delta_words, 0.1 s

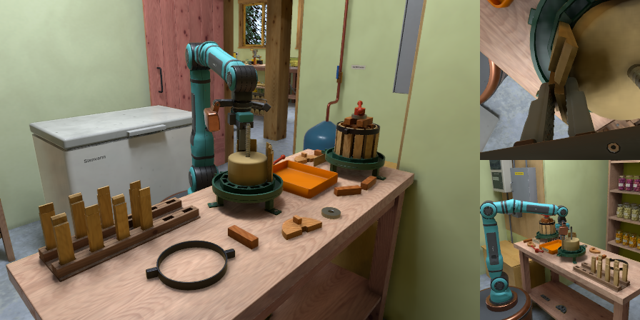R 5 323 1111, -1 100 1, 29 1 -96, 13. Base. Camera 500, 0 32 95, 100 0 0

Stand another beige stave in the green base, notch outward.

R down 1 tipaway 0 open 21
